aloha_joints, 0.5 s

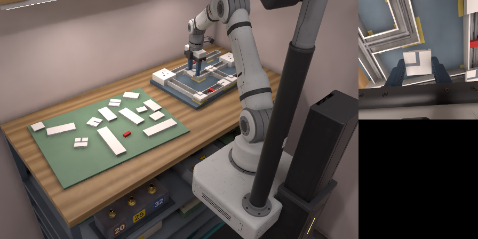R joints 24 41 86 0 54 -109, 617 -244 965, -1 1 -100, -100 10 1, 48. Torso joints 532. Base. Camera -368 762 1744, 58 -54 -61, -66 -75 4
[0.416, 0.718, 1.493, 0.009, 0.944, -1.896, 0.44, 0.532, 0.000, 0.000, 0.000]

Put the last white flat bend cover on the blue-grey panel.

[0.475, 0.793, 1.379, 0.005, 0.977, -2.113, 0.35, 0.533, 0.000, 0.000, 0.000]
